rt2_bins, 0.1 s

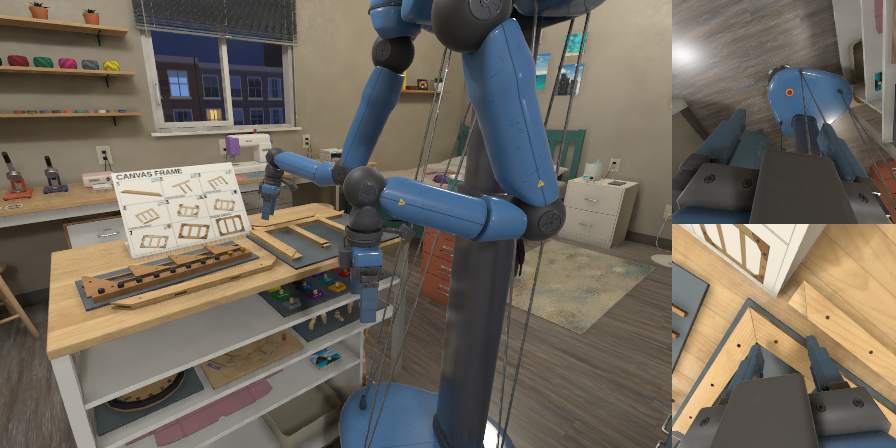R 465 -539 80, 20 -4 -98, -22 -98 -1, 57. L 236 205 115, 0 0 -100, 0 -100 0, 94. Base. Camera 357 799 472, -11 -94 -31, -99 12 -1

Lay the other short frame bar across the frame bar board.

0 126 114 128 128 127 160 102 128 128 128 128 128 128 0 128 128 128
